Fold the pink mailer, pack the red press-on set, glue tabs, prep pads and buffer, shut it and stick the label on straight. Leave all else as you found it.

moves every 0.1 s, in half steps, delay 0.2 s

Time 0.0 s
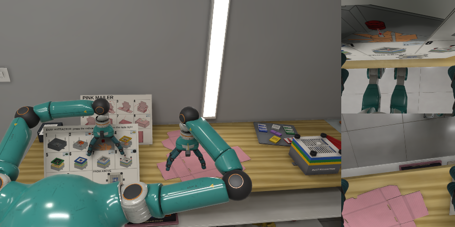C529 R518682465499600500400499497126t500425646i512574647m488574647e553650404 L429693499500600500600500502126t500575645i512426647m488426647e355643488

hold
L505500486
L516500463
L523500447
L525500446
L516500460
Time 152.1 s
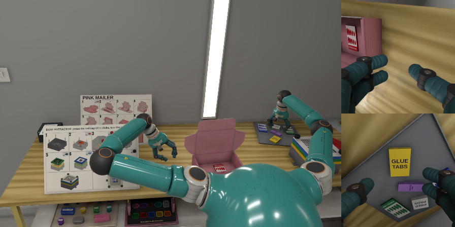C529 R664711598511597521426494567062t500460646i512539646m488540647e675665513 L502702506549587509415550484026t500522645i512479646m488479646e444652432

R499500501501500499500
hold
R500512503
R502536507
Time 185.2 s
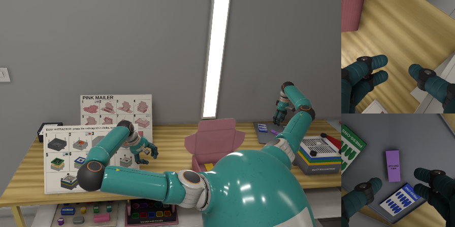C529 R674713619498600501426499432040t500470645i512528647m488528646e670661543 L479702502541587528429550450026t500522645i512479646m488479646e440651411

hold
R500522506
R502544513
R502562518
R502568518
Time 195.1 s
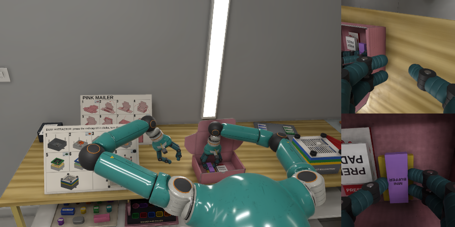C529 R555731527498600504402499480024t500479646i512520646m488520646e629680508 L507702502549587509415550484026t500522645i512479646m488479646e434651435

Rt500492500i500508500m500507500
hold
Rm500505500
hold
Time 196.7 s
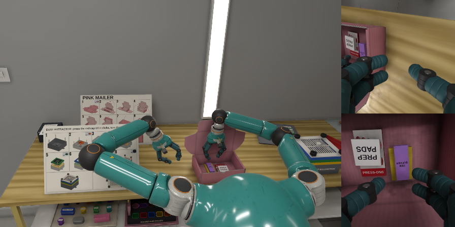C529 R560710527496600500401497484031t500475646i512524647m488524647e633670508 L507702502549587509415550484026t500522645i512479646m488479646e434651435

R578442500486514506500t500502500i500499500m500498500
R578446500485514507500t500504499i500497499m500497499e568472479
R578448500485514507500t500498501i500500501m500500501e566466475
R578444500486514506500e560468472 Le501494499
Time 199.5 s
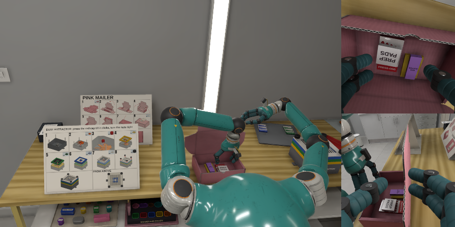C529 R598673549409525467468507594026t500478645i512521647m488521647e667674497 L571712512493598520404499471066t500542645i512459646m488459647e503639488

R457500492e494518503 L499548499
R446500489e487528507 L499554496
R443500489e482534507 L501548493
R443498489e480526509 L501542490
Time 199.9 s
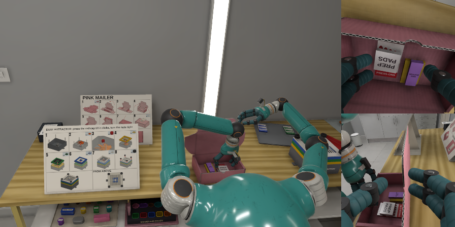C529 R593673548409526468468506595026t500478645i512521647m488521647e667676497 L571718512493598520404499471066t500542645i512459646m488459647e503642489

R450500491t500504500i500495499m500495499e483518506 L501534490
R470500493t500505500i500494500m500494500 L500518494
Rt500505500i500494500m500494500
Rt500505500i500495500m500495500
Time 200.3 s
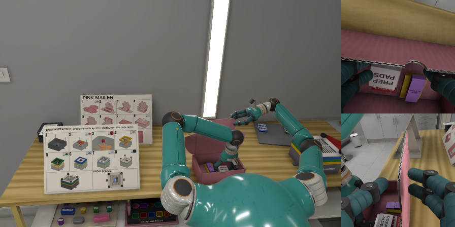C529 R581673546409526467468506594020t500481645i512518647m488518647e662682499 L571727510494598520404500471066t500542645i512459646m488459647e504646491

R500500500t500505500i500494500m500494500
Rt500505500i500494500m500494500 L500500500
Rt500505500i500494500m500494500
Rt500505500i500494500m500494500
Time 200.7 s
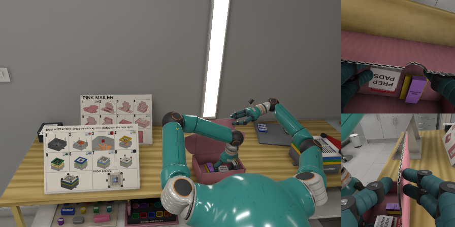C529 R581673546409525467468506595008t500486645i512512647m488512647e662682499 L571727510494598520404499471066t500542645i512459646m488459647e504646491

Rt500505500i500494499m500494499
Rt500503500m500498499
Rt500509495i500493496m500492496
Rt500518490i500486493m500485493
R500500500504500501500t500525484i500480489m500479489
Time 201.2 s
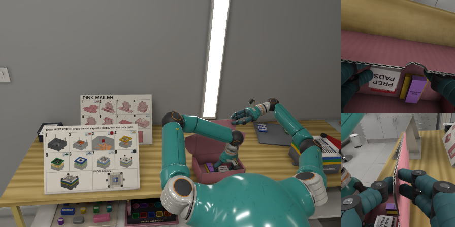C529 R581673546409525467468506594000t500490646i512507647m488507647e662682499 L572727510494598520404499471066t500542645i512459646m488459647e504646491

R501502493518500504500i500481490
R504502484535500507500t500524486
R505504480548500508500m500481490
R505508477557500511500i500480490
R505512477561500512500e546518467
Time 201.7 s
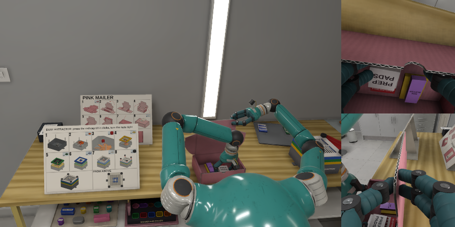C529 R581673543408528473468487594000t500492645i512507646m488505646e668684495 L571727510494598520404500471066t500542645i512459646m488459647e504646491

R505516477562500511500
R505520480562500511500i500478488m500484491
R505526483562498511500
R503530486561498509500
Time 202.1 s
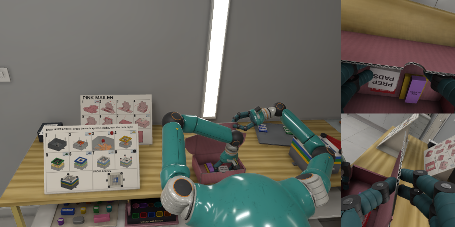C529 R582673539405528485472449582000t500492645i512508647m488504646e675687490 L572727510494598520404500471066t500542645i512459646m488459647e504646491

R504534487561500509500
R503534489562500511500e521544464
R501534493562500511500
R501534496562500511500
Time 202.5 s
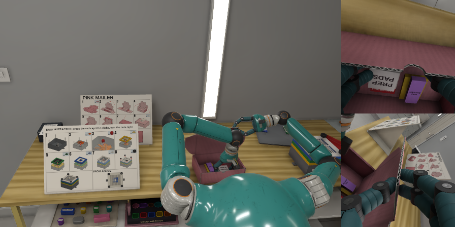C529 R583678535402522500480413545000t500493644i512508646m488506646e683698480 L571727510494598520404500471066t500542645i512459646m488459647e504647491

R501534499562500511500
R501534501561500509500t500522487m500481490
R501534504561500509500
R499532507561500512500
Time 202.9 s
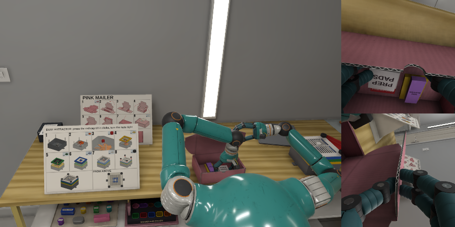C529 R584683534401511509489401501000t500493644i512508646m488506646e682711474 L571727510494598520404500471066t500542645i512459646m488459647e504646491

R499532510561500512500e462568479
R499532513561500509500
R499530516561500509500
R499526516552500509500
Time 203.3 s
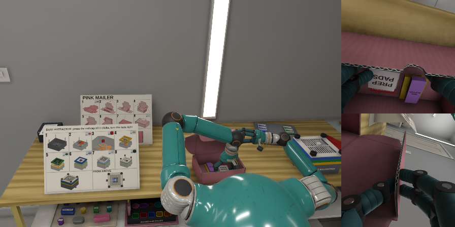C529 R584689535401497512497410456000t500493644i512508646m488506646e674726469 L572727510494598520404500471066t500542645i512459646m488459647e504646491

R499520513540500508500
R500510506510500501500
R501498499477502495500t500517491i500483492m500485493
R504490493457502489500t500506497i500494498m500495498
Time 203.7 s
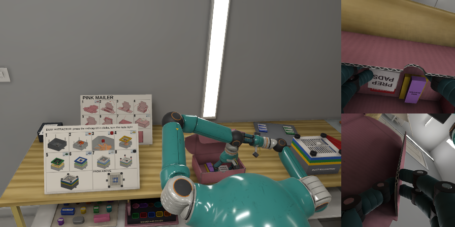C529 R583692537401487510502430428000t500493644i512508646m488506646e666733469 L571727510494598520404500471066t500542645i512459646m488459647e504646491

R504486490448500488500t500499500i500501500m500501500e552450506
R503482491443500489500t500498500i500502500m500502500e551442511
R501480493443500489500t500497500i500503500m500503500e543440514
R501480496443500489500t500496500i500504500m500503500e536436518
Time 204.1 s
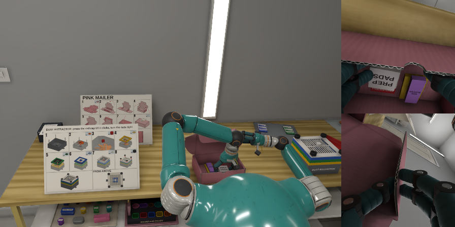C529 R584689535401497512497412453001t500491645i512509647m488508647e676723470 L572727510494598520404500471066t500542645i512459646m488459647e504646491

R500478497443500489500t500488500i500512499m500513499
R499478499443500489500t500488500i500515499m500516499
R499478501446500489500i500514499m500513499
R500480503453500491500t500495500i500507500m500505500
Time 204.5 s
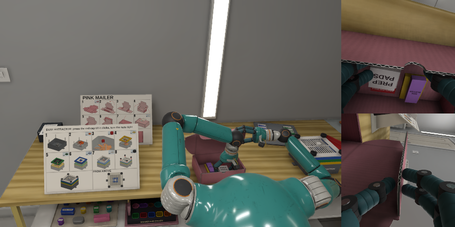C529 R584685534401508510490401489010t500486645i512515647m488513647e681713473 L572727510494598520404499471066t500542645i512459646m488459647e504646491

R500484503465500493500i500500501m500500501
R500492500480500497500i500497501
R500498500493500499500
Ri500498500m500499500
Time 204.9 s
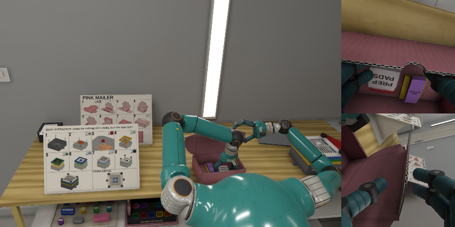C529 R584681535402518505484404523032t500476645i512527646m488524646e683703477 L571727510494598520404499471066t500542645i512459646m488459647e504646491

hold
R504500501i500499500
R530498507496500499500e511490491
R555498512493500499500e518486487 L500496500t500496500i500504500m500504500
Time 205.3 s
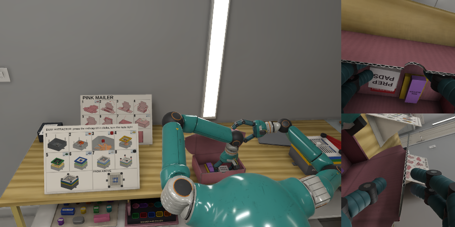C529 R584681534402519504483405526030t500476645i512524647m488523647e683702478 L572727510494598520404499471066t500542645i512459646m488459647e504646491

R568496516503494497500t500503499i500497499m500497499e513488493 L500470503t500488500i500512500m500512500
R562498519513486496500t500501501i500499500m500499500 L496442504t500488500i500512500m500512500
R541498518527478493500t500503499i500497499m500497499 L472428506t500488500i500512500m500512500
R520502514538474492500t500506499i500494499m500494499 L443432504t500498500i500501500m500501500e445460477
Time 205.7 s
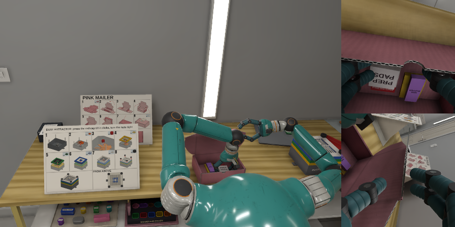C529 R594681537402520503481405527029t500477645i512523647m488523647e685700476 L572724510494598520404499471058t500538645i512463646m488463647e504645490

R509500514544472492500t500499500i500501500m500501500 L422442502t500493499i500506499m500506499e425464471
R509502514545472491500i500502501m500502501 L409454498t500497500i500503500m500503500e415476467
R509502514545472491500 L404460498t500496500i500505500m500505500e410486463
R510500513545470491500 L405460500t500497501i500504501m500504501e413488457
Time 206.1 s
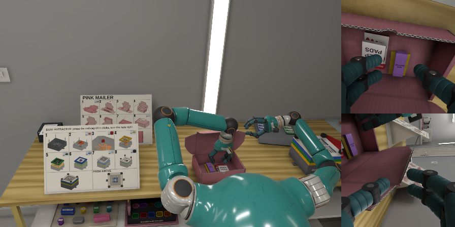C529 R600681540404527490474404492023t500480645i512520646m488520646e679698484 L558709511494598520404500471037t500527645i512473646m488473646e487636483

R510500513545470491500 L405458500500502500500t500493498i500505499m500505499e416490452
R510502513542472491500 L408460503501508499500t500483494i500513496m500513496e417496447
R510500513544472492500 L422466508506522497500t500500501i500501500m500501500
R510500513544472492500 L442474513513538496500t500505502
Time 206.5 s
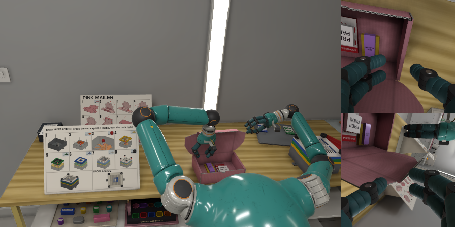C529 R602681543409536482473413459027t500477645i512522647m488522647e674695489 L540701511494598520404500472029t500523645i512477647m488477647e472635476

R510500513545472491500 L462482519515546493500m500494502
R509500511545472491500 L476488522515548493500
R509500511544472492500e489470514 L482490521515548493500
R510500513544470492500e497464506 L483490520514550491500
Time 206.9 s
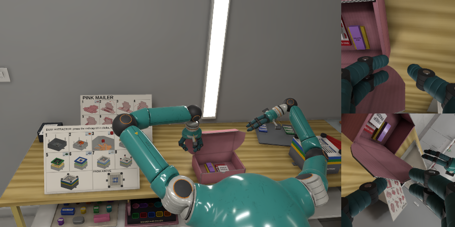C529 R605682545417550478482437424027t500477645i512522647m488522647e668689495 L526694515506595529400506501026t500522645i512479646m488479646e454639463

R511500511545470491500e503464503 L483490520515550490500
R510500510545472491500e507470498 L482490521517550491500
R509502511544472492500e507476496 L482492521517550491500
R509500511544472492500 L482490521515550493500
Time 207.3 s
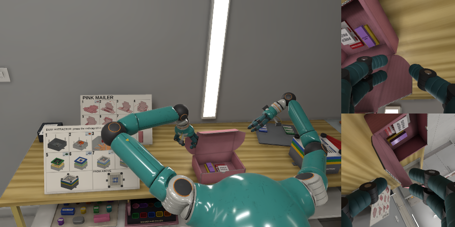C529 R607682548425563480498467406027t500477645i512522647m488522647e668681496 L523692519525591534408511538027t500523645i512479646m488478647e446644456

R510502510541474492500 L482492521515550493500
R507500507534478494500 L482490521517550491500
R504500504520488497500 L482490521517548491500
R501500501507496498500 L482492524517550491500
